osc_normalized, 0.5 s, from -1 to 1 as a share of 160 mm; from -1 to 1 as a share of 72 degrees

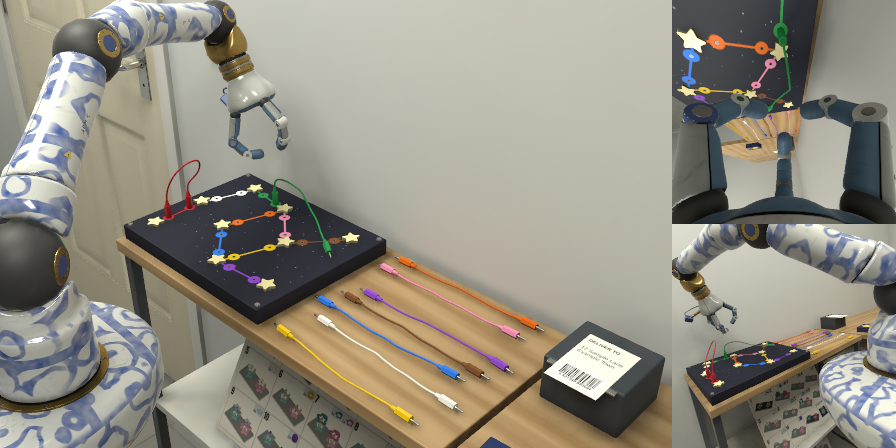R 615 180 156, 10 -45 -88, 80 -49 35, 40, tips 0 -28 133, 24 14 132, -24 14 133. Base. Camera -247 -901 788, 59 64 -50, 72 -69 -2

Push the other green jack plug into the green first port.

[-0.102, -0.680, 0.054, -0.066, 0.429, 0.602, 0.44, 0.000, 0.000, 0.000, 0.000, 0.000, 0.000, 0.000, 0.000, 0.000, 0.000, 0.000, 0.000]
